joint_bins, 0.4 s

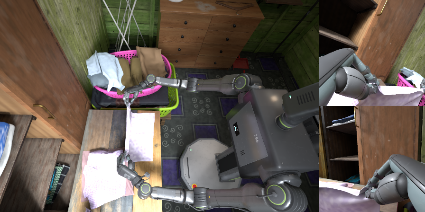R joints 22 33 70 101 -46 -32, 747 -352 522, 29 73 -62, 88 5 48, 0, tips 19 50 149, 26 64 150, 4 58 150, -15 57 144, -32 59 130. L joints 26 1 72 78 -44 -12, 740 6 521, 10 -93 -35, -95 2 -31, 0, tips 15 -49 149, 26 -59 149, 5 -61 149, -15 -58 145, -33 -60 130. Torso joints 656. Camera 624 276 1616, -8 -49 -87, -100 2 8

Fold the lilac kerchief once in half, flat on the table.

105 134 166 107 118 94 0 128 128 128 128 128 128 128 128 128 128 128 128 128 128 128 114 128 141 140 101 60 0 128 128 128 128 128 128 128 128 128 128 128 128 128 128 128 128
